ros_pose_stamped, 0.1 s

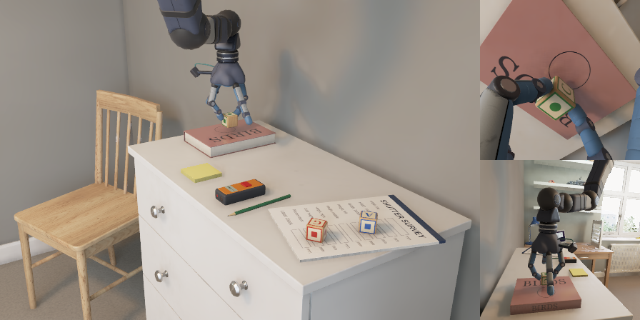R 170 413 83, 0 0 -100, 89 46 0, 30, tips 0 -23 147, 109 0 134, 0 24 147, -107 0 135. Base. Camera 69 -1095 556, 8 92 -38, 100 -9 0
pose: {position: {x: 0.1697, y: 0.4130, z: 0.0834}, orientation: {x: 0.518, y: 0.855, z: 0.001, w: 0.000}}
gripper: {position: 0.0305}
thumb: {thumb_x: 0.0000, thumb_y: -0.0225, thumb_z: 0.1468}
index: {index_x: 0.1094, index_y: 0.0000, index_z: 0.1338}
middle: {middle_x: 0.0000, middle_y: 0.0239, middle_z: 0.1465}
ring: {ring_x: -0.1072, ring_y: 0.0000, ring_z: 0.1355}
base: {forward: 0.0000, left: 0.0000, turn_left: 0.000}

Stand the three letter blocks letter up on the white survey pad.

pose: {position: {x: 0.1698, y: 0.4140, z: 0.0944}, orientation: {x: 0.518, y: 0.855, z: 0.000, w: -0.001}}
gripper: {position: 0.0157}
thumb: {thumb_x: 0.0000, thumb_y: -0.0189, thumb_z: 0.1455}
index: {index_x: 0.1081, index_y: 0.0000, index_z: 0.1353}
middle: {middle_x: 0.0000, middle_y: 0.0195, middle_z: 0.1452}
ring: {ring_x: -0.1087, ring_y: 0.0000, ring_z: 0.1340}
base: {forward: -0.0001, left: 0.0001, turn_left: 0.000}
